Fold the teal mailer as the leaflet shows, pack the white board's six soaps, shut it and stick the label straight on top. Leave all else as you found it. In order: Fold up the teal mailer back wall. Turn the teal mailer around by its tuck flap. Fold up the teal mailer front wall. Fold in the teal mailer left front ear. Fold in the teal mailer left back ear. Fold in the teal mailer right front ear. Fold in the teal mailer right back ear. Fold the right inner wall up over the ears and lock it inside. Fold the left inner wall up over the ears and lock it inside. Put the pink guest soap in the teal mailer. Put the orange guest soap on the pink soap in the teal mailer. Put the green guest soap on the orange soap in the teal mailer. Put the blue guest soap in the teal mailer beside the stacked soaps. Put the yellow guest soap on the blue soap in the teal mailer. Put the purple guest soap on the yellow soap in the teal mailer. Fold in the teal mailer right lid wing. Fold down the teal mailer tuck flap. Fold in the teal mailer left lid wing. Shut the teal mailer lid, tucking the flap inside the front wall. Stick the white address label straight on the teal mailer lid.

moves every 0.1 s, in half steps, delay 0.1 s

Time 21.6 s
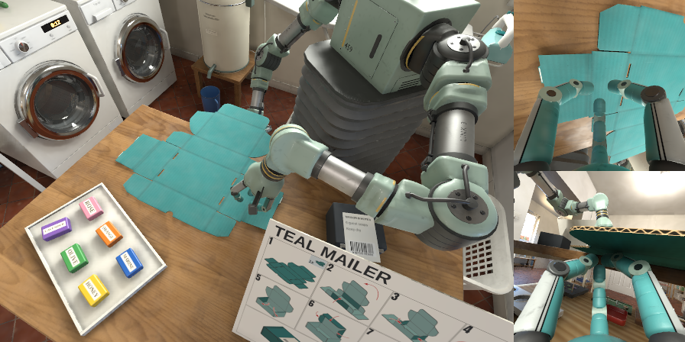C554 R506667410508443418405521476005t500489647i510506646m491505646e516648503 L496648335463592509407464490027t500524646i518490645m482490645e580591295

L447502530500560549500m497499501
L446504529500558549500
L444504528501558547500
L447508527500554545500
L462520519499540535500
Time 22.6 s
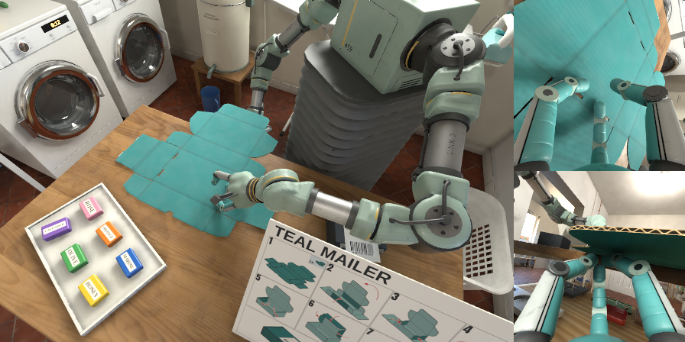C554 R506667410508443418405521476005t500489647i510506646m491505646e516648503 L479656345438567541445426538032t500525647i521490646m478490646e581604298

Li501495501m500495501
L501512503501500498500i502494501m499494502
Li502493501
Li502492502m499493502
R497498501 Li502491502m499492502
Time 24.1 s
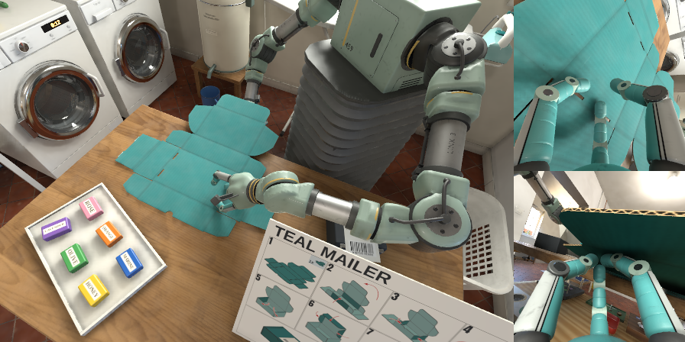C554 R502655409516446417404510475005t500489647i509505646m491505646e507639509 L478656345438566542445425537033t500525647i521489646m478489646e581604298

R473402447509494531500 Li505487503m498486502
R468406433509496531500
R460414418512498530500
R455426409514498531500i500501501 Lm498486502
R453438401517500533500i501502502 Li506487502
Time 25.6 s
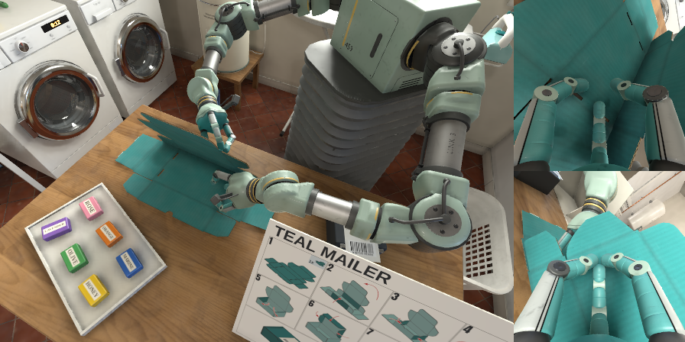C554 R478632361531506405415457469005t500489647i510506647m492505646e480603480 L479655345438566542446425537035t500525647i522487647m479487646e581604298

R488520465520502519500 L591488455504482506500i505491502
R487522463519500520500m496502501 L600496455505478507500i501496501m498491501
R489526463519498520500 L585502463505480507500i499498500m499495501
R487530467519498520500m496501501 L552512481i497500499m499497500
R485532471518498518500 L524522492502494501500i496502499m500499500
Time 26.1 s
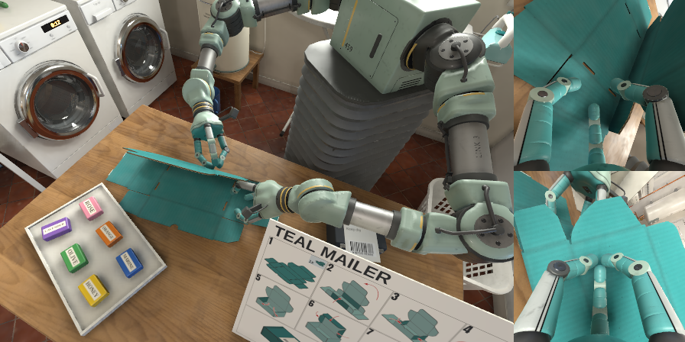C554 R475638353527526407423449463005t500489647i510506647m492506646e478594468 L495653335430562535445421528044t500525647i526479649m478478648e603601293

R486530478514500513500 L509524500i496502499m500499500
R491526482m492501503 L504522502i497503499m500499501
Rm490501504 L503520504i497501499m499499501
R496510498m490501504 L500516504i497500499
R500494509495502496500t500499500m489501504
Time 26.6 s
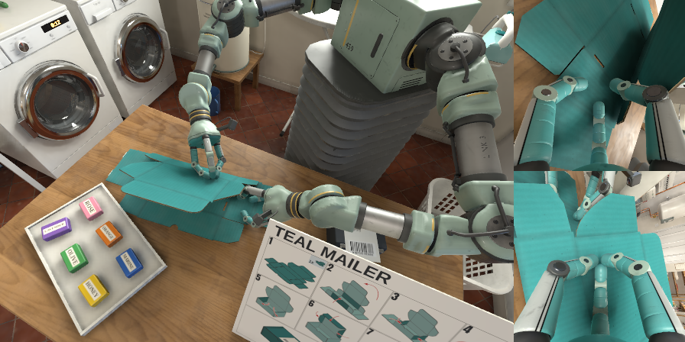C554 R473643349526534410427446459004t500490647i510506647m494506645e479593462 L498656334429561535445421527035t500525647i524488647m479488646e604602293

R508478524490502488500 Li497497500m498494502
R518460545480502477500m489501504 Li497496500
R527448562471502468500m491500503 Li498494501m498492502
R534446577462498459500 Lm499491502
R537450583459492456500m498499501 Li499494501m499490502
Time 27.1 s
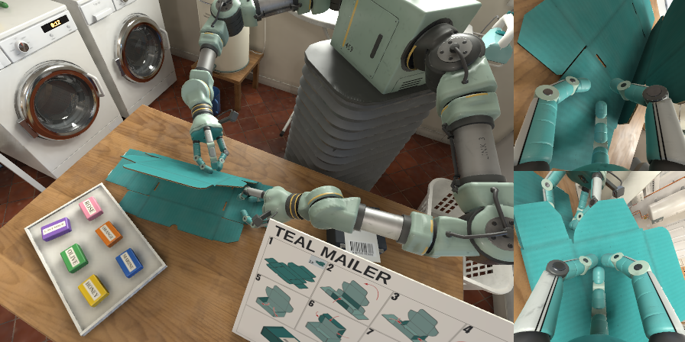C554 R476636356528520406419452466010t500489647i510506647m484506649e479599476 L497656334429561535445421527033t500525647i521490646m478490646e604602293

R539460588458488455500m501499500 Li499493501
R540472591459486456500m503499499 Lm498490502
R542484592463490457500m504500499
R542492592467492462500m505500498 Li500493501m498490502
R542508592473494464500m505500498
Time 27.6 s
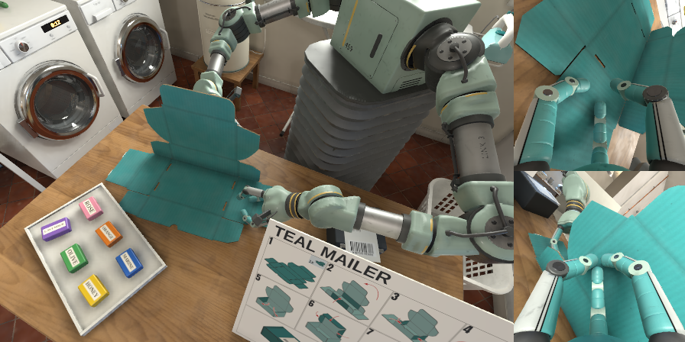C554 R485629375535482408409471471009t500489647i510506647m486505648e485615493 L497656334429561535445421527033t500525647i521489646m478489646e604602293

R542520592476494468500 Lm498490502
R543530590481496471500 Lm498489502
R539532584484498474500 Li500493501
R527522558
R515510529495500491500 Lm497489502
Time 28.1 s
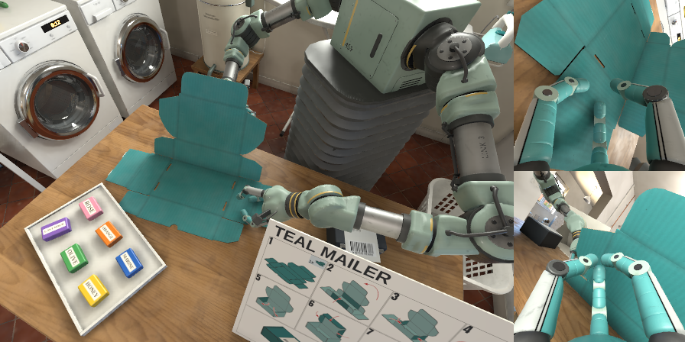C554 R494633392532462413405487471006t500489647i510506647m490505647e493624504 L497656334429561535445421527034t500525647i521488646m479488646e604602293

Li500493502
hold
R500498500 Lm497489503
Rt500496500i504502500m497502500 L503510504t500503500i504491501m494488502
Rt500489500i510506500m491506500 L503496504i505491501m494487502
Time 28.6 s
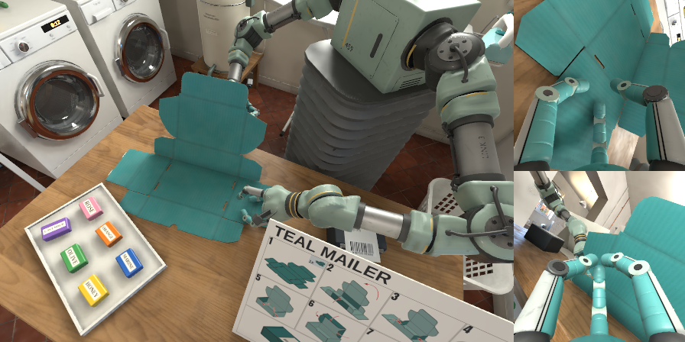C554 R495634396530459414405490472007t500488647i510506647m490506647e495626506 L497655334429561535445421527034t500526647i521487647m478487647e604602293

R497496505498498504500t500489500m491506500 L502478505503498495500i505491501m493487502
R486492533500492522500 L502452510511490481500i506492501m492488502
R474482567500486547500 L502424519519480465500
R457466597501478567500 L495392538524466451500i500504500m499503500
R446454610502470579500 L489376555521456443500i498507499m503509498e406436496
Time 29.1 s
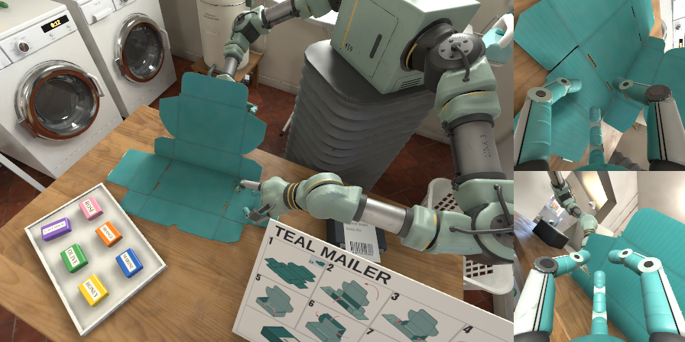C554 R492632405544467416411469465029t500477647i519511647m481511647e492618511 L497644337437570534430430513051t500528647i527479648m471476649e600597292

R439442611506462583500 L483372572516448445500m504510498
R435434606509458582500 L479374579509446449500
R435426597513456582500 L477380589503444457500
R435422588516454581500e464372478 L475384592501442462500
R437424578519452579500e467366462 L473390600498440468500
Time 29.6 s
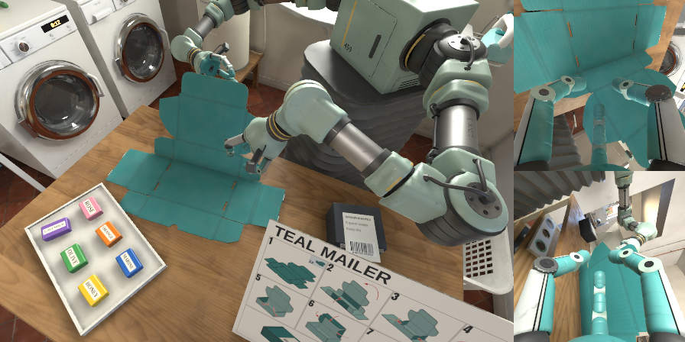C554 R478620428575512434459431441029t500477647i520512647m481511647e483592514 L492618354455588517412460475041t500528647i525485647m475485647e570580297

R441428571524452578500e471370455 L470394603496438471500
R443436561527452578500e481374448 L467402609494436475500
R448448552531454578500 L465410612493434479500
R454464544534456577500 L465418617492432480500
R460480536536460577500 L463426622493430483500
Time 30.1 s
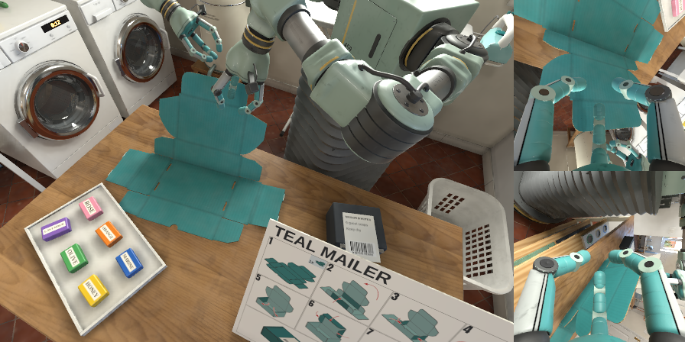C554 R465610443569566469522440423029t500477647i520512647m481511647e480565506 L485597377470595495428473436041t500528647i525485647m475485647e540555323

R470502525535466575500 L459444625492428485500
R476520517533474569500 L457466624492426485500
R485536508530482561500 L463498607493434483500
R490542502524488552500 L471520582496444485500
R497530496515492532500 L483524545497466492500
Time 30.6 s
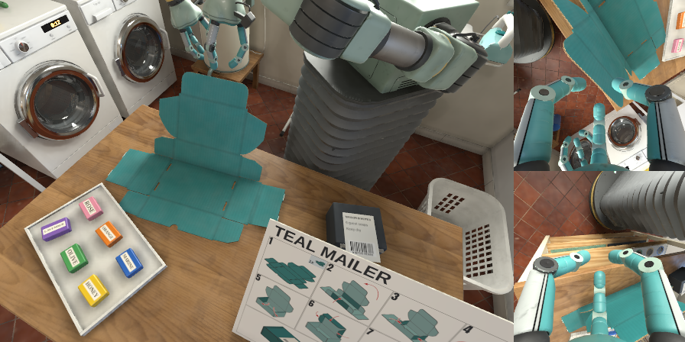C554 R459616449530595500558481421029t500477647i520512647m481511647e482554506 L477592402490597478466476409041t500528647i525485647m475485647e525544359

L494514517499484497500
R504500495
R504498497499500502500
R504498500 L504496500
hold
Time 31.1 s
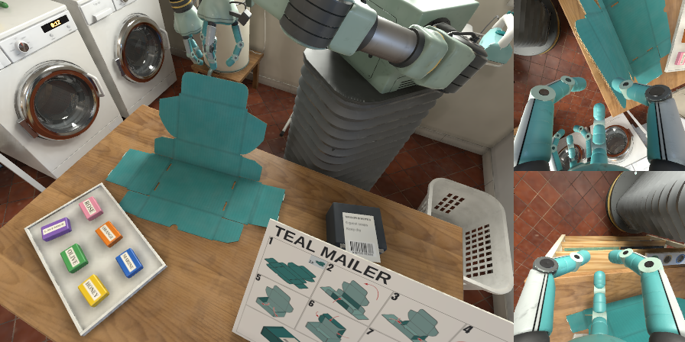C554 R458618448524597503560488421029t500477647i520512647m481511647e482554506 L476594404493597476473476407041t500528647i525485647m475485647e524545363

hold
hold
hold
R505496498 L504498495
R505496498 L504498495
R505496498
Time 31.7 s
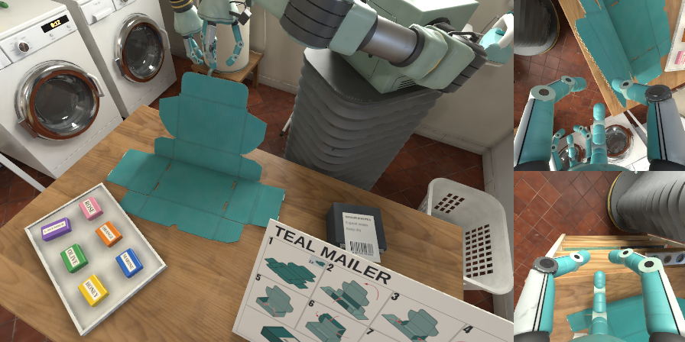C554 R458618448524597503560488421029t500477647i520512647m481511647e482554506 L476594404493597477472476407041t500528647i525485647m475485647e524545363

hold
hold
L501520489
L497540479500502500500
L494554471
L494552471
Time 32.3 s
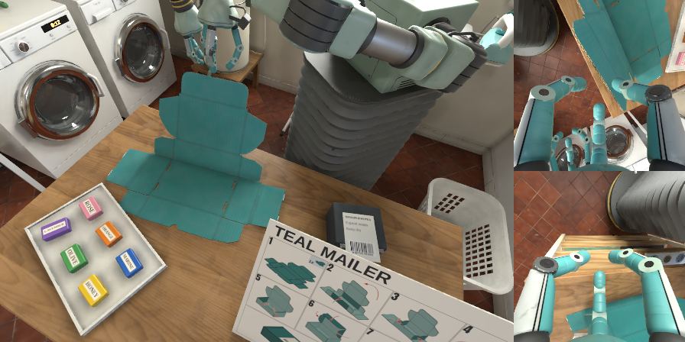C554 R458617448524597503560487421029t500477647i520512647m481511647e482554506 L475598402493597477472476407041t500528647i525485647m475485647e523549360

L496542476
R504498500 L500532482
L501520489
L501510494t500496500i497502500m504502500
L502502496t500495500i496503500m504503500
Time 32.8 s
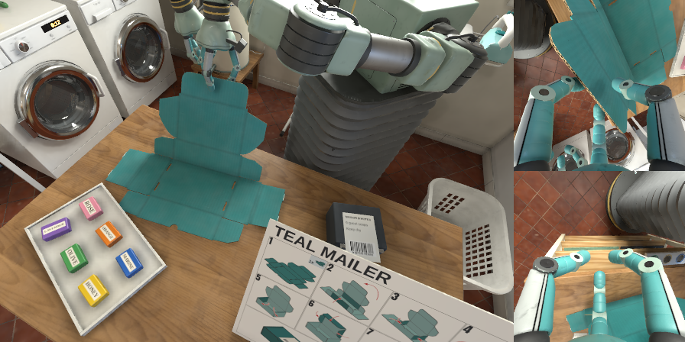C554 R458618448524597503560488421029t500477647i520512647m481511647e482554506 L474607398493597477472476407041t500528647i525485647m475485647e523554357

Lt500495500i496503500m504503500
Lt500495500i496503500m504503500
Lt500495500i496503500m504502500
Lt500495500i496502500m505502500
Lt500495500i495502500m505502500
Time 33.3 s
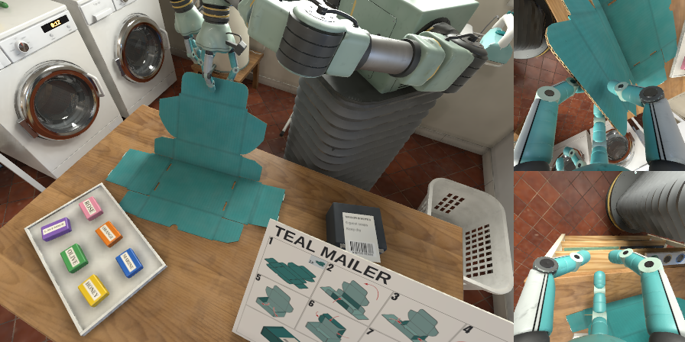C554 R459618448524597503560488421029t500477647i520512647m481511647e482554506 L474607398493597477472475407026t500520647i519490647m481489647e523555357

Lt500495500i495502500m505503500
Lt500495500i495503500m504503500
Lt500495500i495503500m505503500
Lt500495500i495503500m505503500
Lt500495500i495503500m505503500
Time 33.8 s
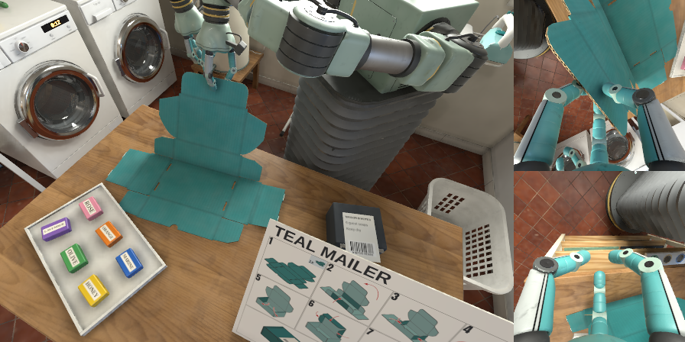C554 R459618448524597503560488421029t500477647i520512647m481511647e482554506 L474607398493597477472475407011t500512647i512493647m488493647e523555357

Lt500499500i495503500m505503500
Lt500501499i494504499m506504499
Lt500501499i494504499m506504499
Lt500488494i487508491m513508491
Lt500478488i477514481m523514481
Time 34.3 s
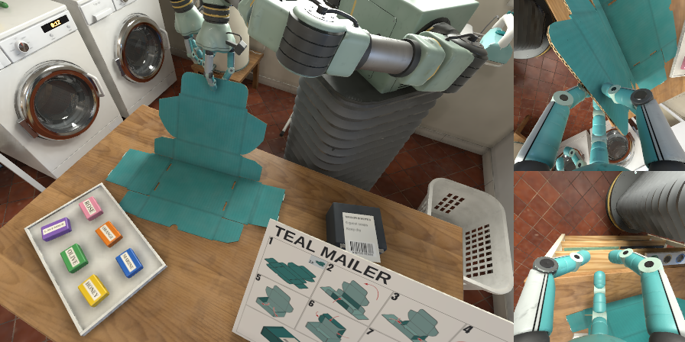C554 R459618448524597503560488421029t500477647i520512647m481511647e482554506 L474607398493597476472475407003t500513647i507496648m493496648e523555357

Lt500472482i470518471m530517471
L507498499t500474483
L526496502502510501500i472518473m528517473
L548494506502520501500
L572494504503530499500e512508457
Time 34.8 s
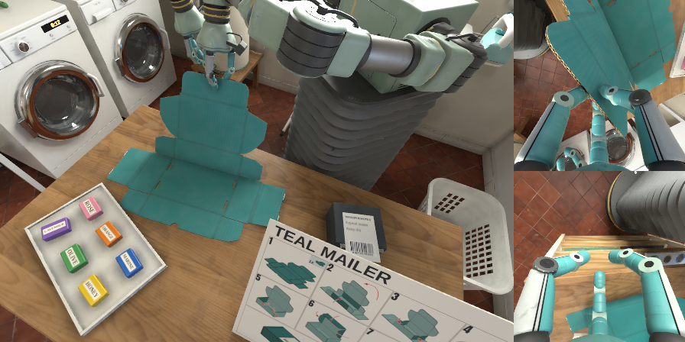C554 R458618448524597503560487421029t500477647i520512647m481511647e482554506 L476607398492597477469476408000t500509645i505496646m495496646e523554354

L588496503501538498500
L599498497501544498500
L606498492503550499500
L610498480504556497500
L611498469502560496500
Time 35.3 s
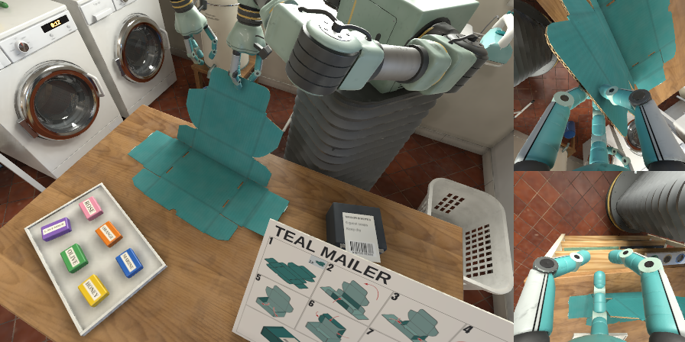C554 R459618448524597503560487421029t500477647i520512647m481511647e482554506 L495607398485597482442476422000t500509645i505496646m495496646e528555341

L605498458502562496500
L599498448502564496500
L589498437503566495500
L581498426501568494500
L568498415501570494500
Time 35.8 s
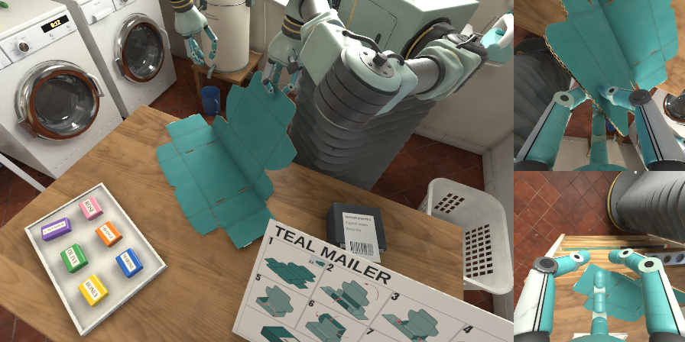C554 R459618448524597503560487421029t500477647i520512647m481511647e482554506 L516607387481598491411479459000t500509645i505496646m495496646e541556321

L554498408500570496500
L537498402500570496500
L522498400500570496500
L505498398500570496500
L490498397500570496500
